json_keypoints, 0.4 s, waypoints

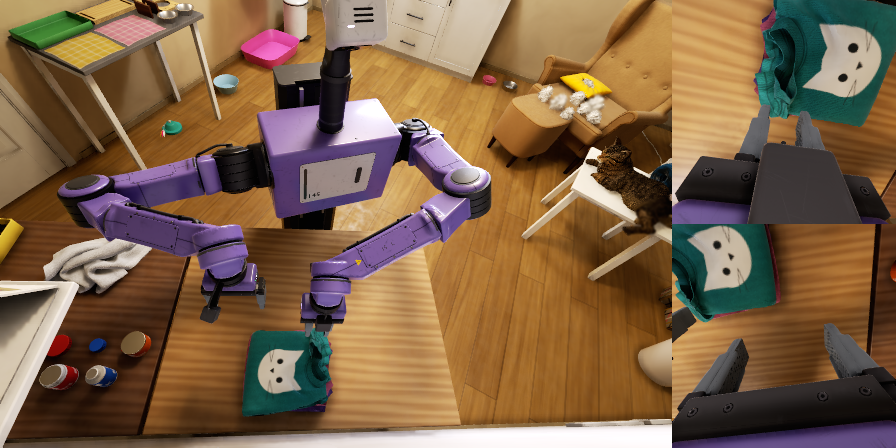R 357 -300 214, 10 -4 -99, -28 -96 1, 91. L 447 -142 134, 17 -15 -97, -28 -95 9, 34. Base. Camera 627 -230 883, -51 25 -82, 32 94 10
{"right": {"points": [345.2, -295.6, 333.2, 372.4, -246.7, 213.4, 340.9, -353.6, 214.4]}, "left": {"points": [426.6, -124.8, 250.5, 439.4, -168.0, 136.1, 454.6, -116.5, 131.1]}, "base": [0.0, 0.0, 0.000]}

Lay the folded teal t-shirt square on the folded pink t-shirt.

{"right": {"points": [326.4, -310.4, 333.6, 349.8, -259.5, 213.8, 318.3, -366.4, 214.0]}, "left": {"points": [428.5, -149.3, 238.2, 440.9, -181.6, 120.2, 456.1, -129.8, 120.0]}}
